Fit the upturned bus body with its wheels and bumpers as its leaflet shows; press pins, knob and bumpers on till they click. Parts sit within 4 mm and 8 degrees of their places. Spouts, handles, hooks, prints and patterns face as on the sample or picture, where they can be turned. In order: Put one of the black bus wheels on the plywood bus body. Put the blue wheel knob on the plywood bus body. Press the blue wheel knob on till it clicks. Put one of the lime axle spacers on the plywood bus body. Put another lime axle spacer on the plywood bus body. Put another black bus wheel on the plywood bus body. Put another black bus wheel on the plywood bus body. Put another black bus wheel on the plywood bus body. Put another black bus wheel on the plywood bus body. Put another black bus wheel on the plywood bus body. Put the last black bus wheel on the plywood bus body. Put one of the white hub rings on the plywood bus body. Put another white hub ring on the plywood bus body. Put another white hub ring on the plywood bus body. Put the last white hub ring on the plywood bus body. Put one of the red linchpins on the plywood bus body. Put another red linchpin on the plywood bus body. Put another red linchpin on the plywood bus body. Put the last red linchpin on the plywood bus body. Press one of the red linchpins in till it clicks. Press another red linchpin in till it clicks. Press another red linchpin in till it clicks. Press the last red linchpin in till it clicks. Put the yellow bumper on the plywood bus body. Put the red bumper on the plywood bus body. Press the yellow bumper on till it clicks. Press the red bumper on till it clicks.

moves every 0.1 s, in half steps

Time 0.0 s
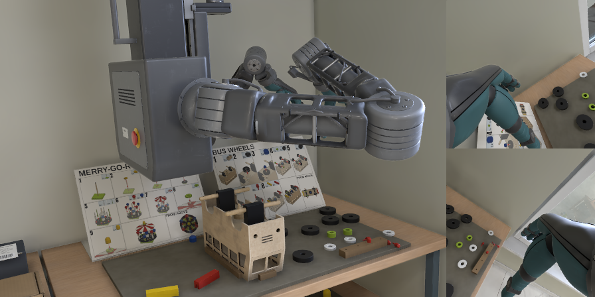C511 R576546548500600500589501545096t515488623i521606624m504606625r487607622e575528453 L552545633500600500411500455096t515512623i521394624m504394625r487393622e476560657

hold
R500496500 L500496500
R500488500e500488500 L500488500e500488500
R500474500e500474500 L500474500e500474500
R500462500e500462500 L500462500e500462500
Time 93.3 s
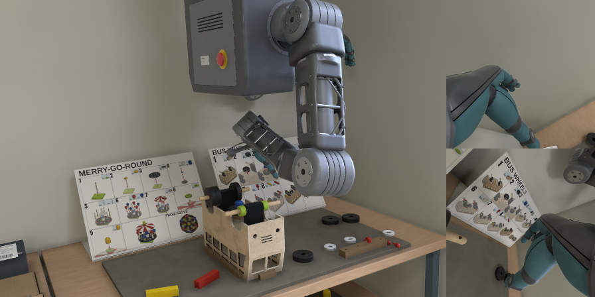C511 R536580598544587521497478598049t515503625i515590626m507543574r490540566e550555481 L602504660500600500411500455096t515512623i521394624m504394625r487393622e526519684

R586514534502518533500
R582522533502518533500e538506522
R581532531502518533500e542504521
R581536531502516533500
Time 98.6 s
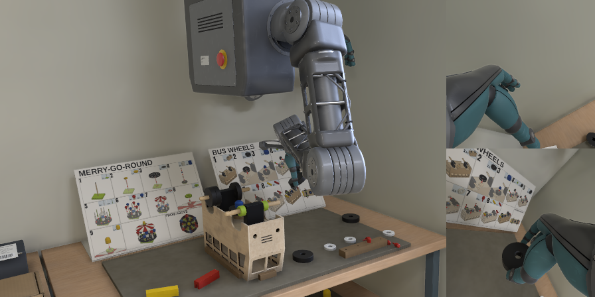C511 R551587595517597517521480596035t519513624i514581625m507545563r490543556e555553476 L602504660500600500411499455096t515512623i521394624m504394625r487393622e526519684

R421468428497482464500t500512499i501488499e471468437
R423474429499482465500t497509499i501491499e470464439
R422480426499482465500t497509499i501492499m500500501r500499500e470462439
R422486424497484464500t499514499i502488499e473460444
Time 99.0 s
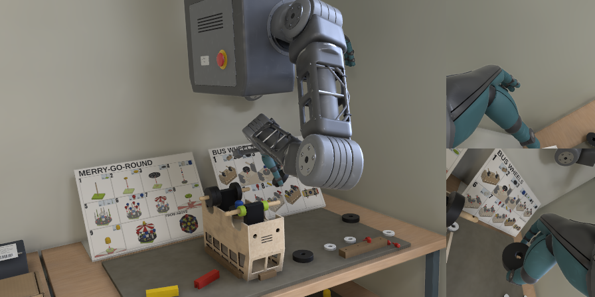C511 R536582580538590519503478598037t516512624i514582625m507545563r489543556e549546463 L602504660500600500411499455096t515512623i521394624m504394625r487393622e526519684

R420490424497484464500t501521497i503480497r500499501e478460449
R420494426497482464500t502529494i504471494e482460456
R418498424497482464500t501530494i503469494e487464462
R419500422499482465500i503470494r500501499
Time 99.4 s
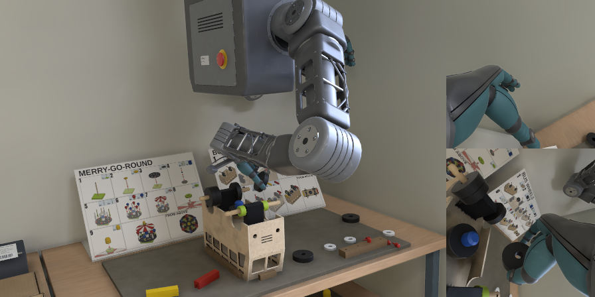C511 R520580564557579523486481597035t517513624i515581625m507545563r489543557e545538454 L602504660500600500411500455096t515512623i521394624m504394625r487393622e526519684

R417502419499482465500t501528495i503472495
R415504419499482465500t501526495i503475495
R415508419498484467500t501523496i502478496m500500499
R415510419498484467500t500521497i501480497
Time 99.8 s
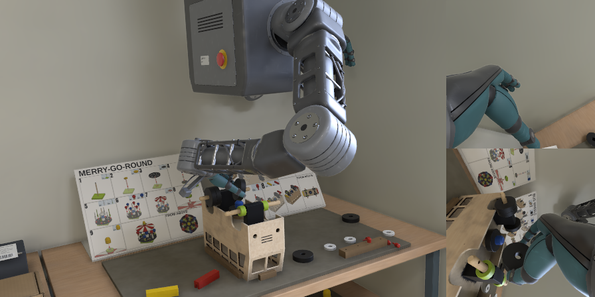C511 R503581548571563530471487595036t516512625i515581625m507545563r489544556e542533449 L602504660500600500411499455096t515512623i521394624m504394625r487393622e526519684

R417514419498486468500t500520497i501481497
R421522422497486470500t500519498i502482498
R441546440496488474500i502483498
R467564461498490477500t500518498
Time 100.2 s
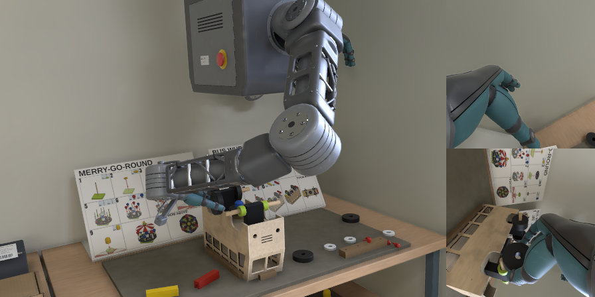C511 R489587534579548537460496591036t516512625i515581625m507545562r489544556e536532450 L602504660500600500411499455096t515512623i521394624m504394625r487393622e526519684

R501560490499492481500t500521497i502480497
R521540507499494489500t500523496i502477496
R520520509t501524496
R509506504
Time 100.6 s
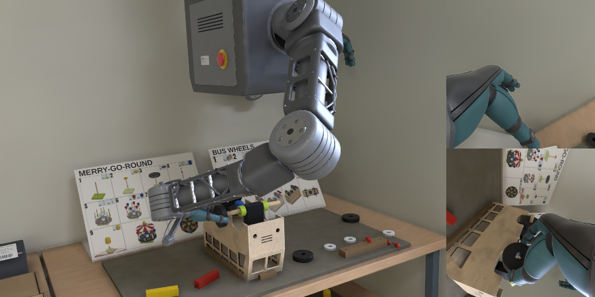C511 R492594534581543540456499590036t516512625i515581625m507545562r489544556e536535453 L603504660500600500411500455096t515512623i521394624m504394625r487393622e526519684

R500500500500500500500
hold
R500500500
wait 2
R501498504500498500500
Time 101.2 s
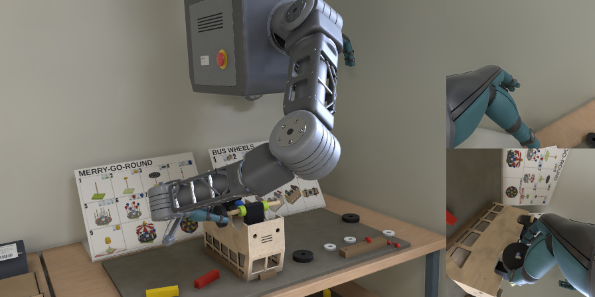C511 R492594534581543540456499590036t516512625i514581625m507545562r489544556e536535453 L602504660500600500411500455096t515512623i521394624m504394625r487393622e526519684

R504498507
R510498509
R515500508
R524500512t501523496i503478496
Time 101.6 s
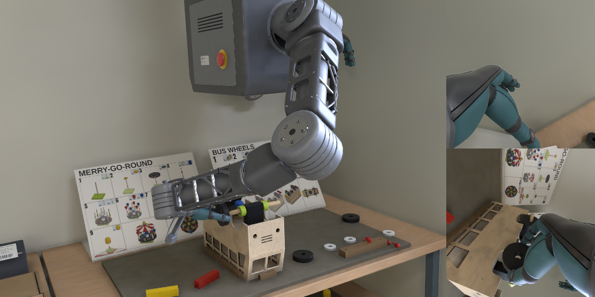C511 R494593536581543540456499590036t516512625i514581625m507545562r489544556e537535452 L602504660500600500411500455096t515512623i521394624m504394625r487393622e526519684

R531500514
R539500518
R536500520
R525500515
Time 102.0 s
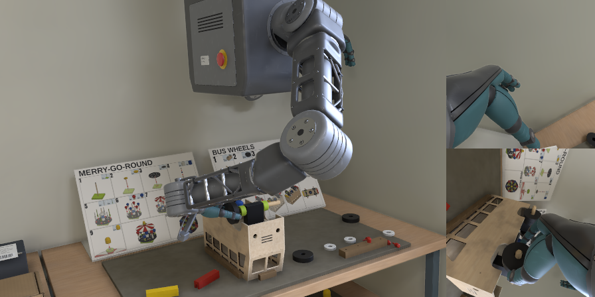C511 R501593539581543540456499590036t516512625i516581625m507545562r489544556e541535451 L602504660500600500411500455096t515512623i521394624m504394625r487393622e526519684

R515500508t501524496i502477496
R509500504
hold
hold
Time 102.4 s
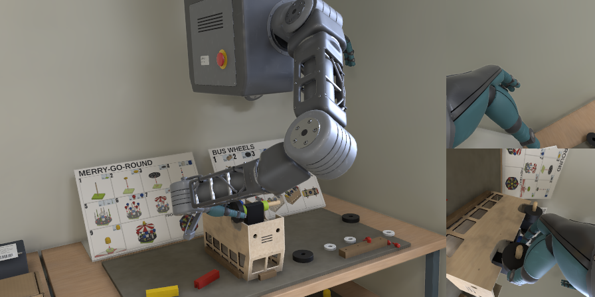C511 R503593541581543540456499590036t516512625i516581625m507545562r489544556e543535451 L602504660500600500411500455096t515512623i521394624m504394625r487393622e526519684

R500500500
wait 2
Rt500512499i500488499
Rt500501500i500499500
Rt500498500i500502500
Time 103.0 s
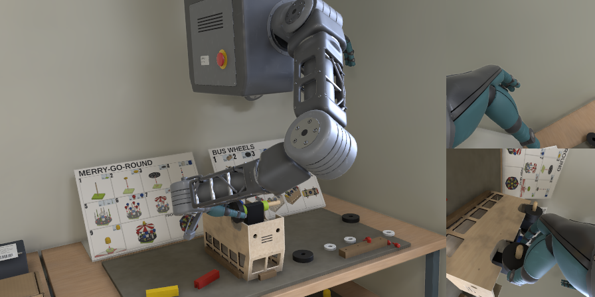C511 R503593541581543540456499590038t516511625i515582625m507545562r489544556e543535451 L602504660500600500411500455096t515512623i521394624m504394625r487393622e526519684

Rt500496500i501504500
Rt500493500i500507500m500499503r500499502
Rt500493500i500507500m500499506r500499505
Rt499496500i499504500
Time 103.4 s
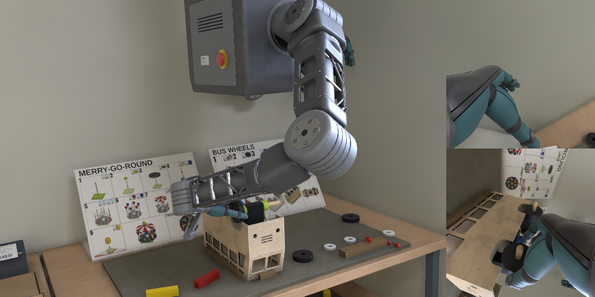C511 R503593541581543540456499590047t515504625i516589625m507544566r489542559e543535451 L602504660500600500411500455096t515512623i521394624m504394625r487393622e526519684

Rm500500506r500499505
Rt500501500m500500506r501499505
Ri500499500
Rm500499503r500499504
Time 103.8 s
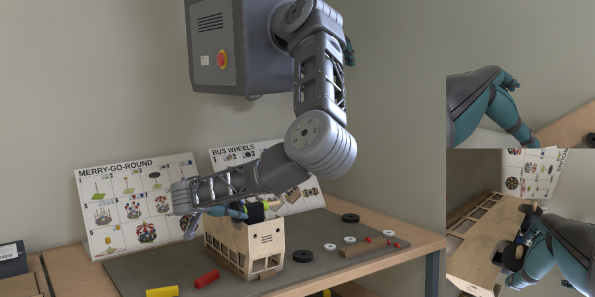C511 R503593541581543540456499590047t515504625i515589625m507544573r490541564e543535451 L602504660500600500411500455096t515512623i521394624m504394625r487393622e526519684

Rr500499502
Rm500500501
R489492495t500498500i500502500
R469478486
R475466500
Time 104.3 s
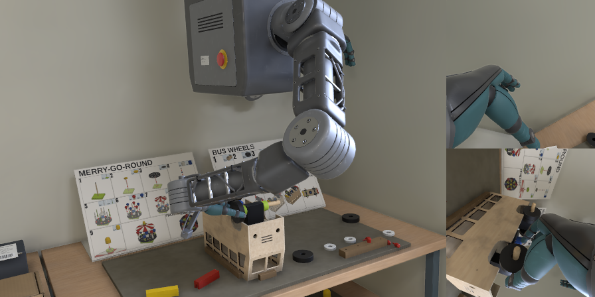C511 R501592539581543540456499590049t515503625i515590625m507544574r490540566e541534451 L603504660500600500411500455096t515512623i521394624m504394625r487393622e526519684

R514460533
R558462564
R580470574e534508503
R586478576
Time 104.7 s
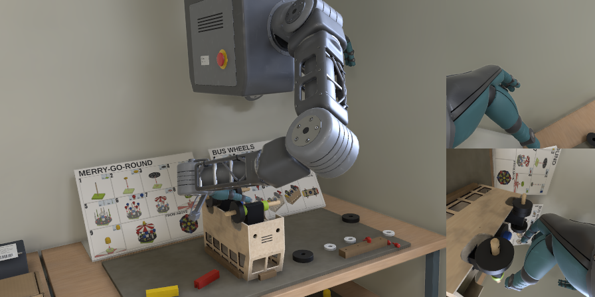C511 R508584549581543540456500590049t515503625i515590625m507544574r490540566e544534450 L602504660500600500411500455096t515512623i521394624m504394625r487393622e526519684

R589484578
R587486578
R588488576
R588490576500500502500
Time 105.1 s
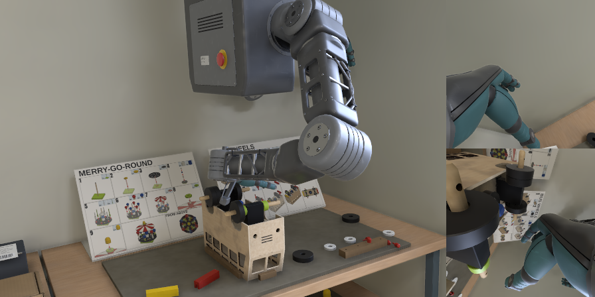C511 R527581565581543540456500590049t515503625i515590625m507544574r490540566e550537453 L602504660500600500411500455096t515512623i521394624m504394625r487393622e526519684

R587490578499502504500
R587492578498504508500
R587496578496504509500e520534542
R589502578495504511500e526538550
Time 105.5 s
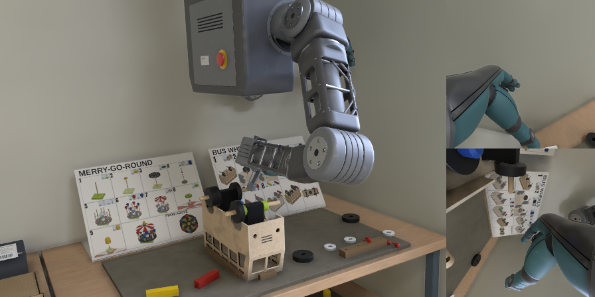C511 R545580581580547538458499591049t515503625i515590625m507544574r490540566e553543459 L602504660500600500411500455096t515512623i521394624m504394625r487393622e526519684

R589510578495504511500e529540557
R586522576495504513500e532538562
R583532573495506513500e535534565
R583540571495506513500e539530568
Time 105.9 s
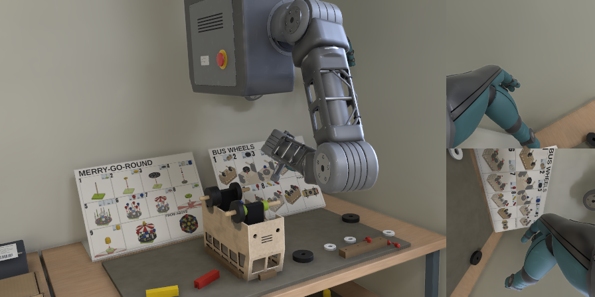C511 R562584597577555533461499592049t515503625i515590625m507544574r490540566e559551472 L602504660500600500411500455096t515512623i521394624m504394625r487393622e526519684

R579550570495506513500e539526568
R576558567494506515500
R574564564494506515500
R573568564497506514500
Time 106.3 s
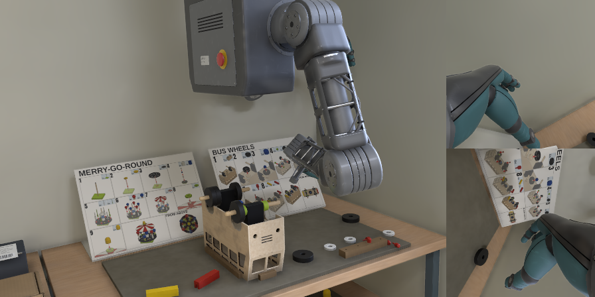C511 R578596610573563528465500594049t515503625i515590625m507544574r490540566e566556486 L602504660500600500411500455096t515512623i521394624m504394625r487393622e526519684

R571570561497506514500
R568572558495504513500
R568574558495504513500
R564578556495504511500
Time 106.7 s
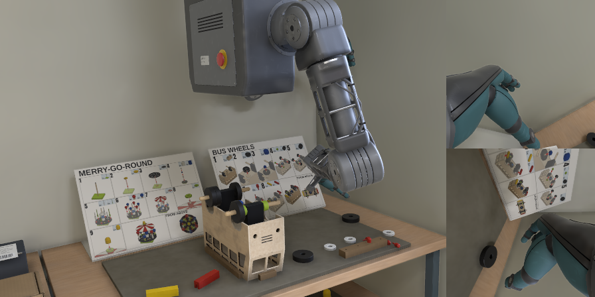C511 R592612623568570523468500595049t515503625i515590625m507544574r490540566e572557501 L603504660500600500411500455096t515512623i521394624m504394625r487393622e526519684

R560584555498504510500
R549576543498504508500
R532560527499502506500
R514538512
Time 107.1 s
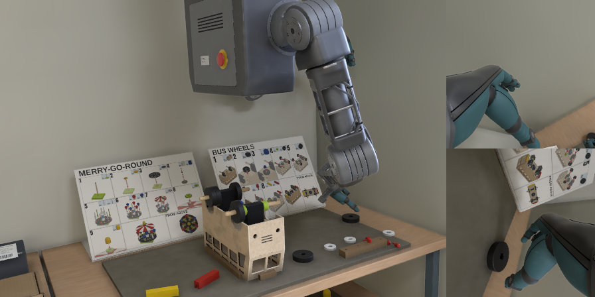C511 R602627632564574520471500596049t515503625i515590625m507544574r490540566e574557516 L603504660500600500411500455096t515512623i521394624m504394625r487393622e526519684

R506518501500500502500
hold
hold
hold
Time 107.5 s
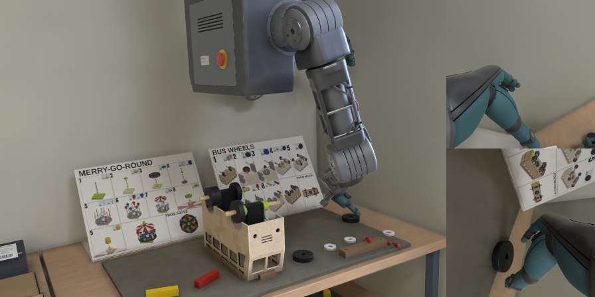C511 R603629632564575519471500596049t515503625i515590625m507544574r490540566e574557517 L602504660500600500411500455096t515512623i521394624m504394625r487393622e526519684

R500512500
R500524500
R498532500
R498530500
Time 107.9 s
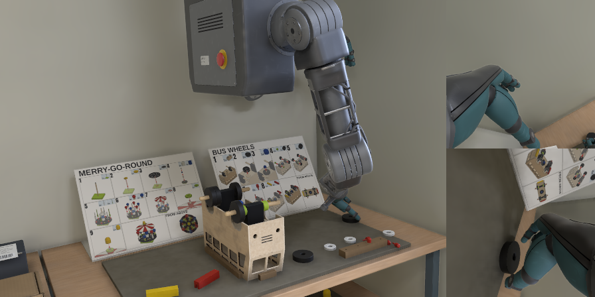C511 R603634632564575519471500596049t515503625i515590625m507544574r490540566e572557519 L602504660500600500411500455096t515512623i521394624m504394625r487393622e526519684

R500524500
R500514500
hold
hold
R500502500
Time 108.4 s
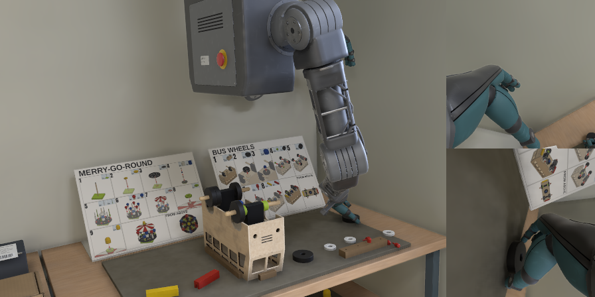C511 R603636632564574519471500596049t515503625i515590625m507544574r490540566e570558521 L602504660500600500411500455096t515512623i521394624m504394625r487393622e526519684

hold
hold
Rt500504500i500494500
Rt500510500i500488500
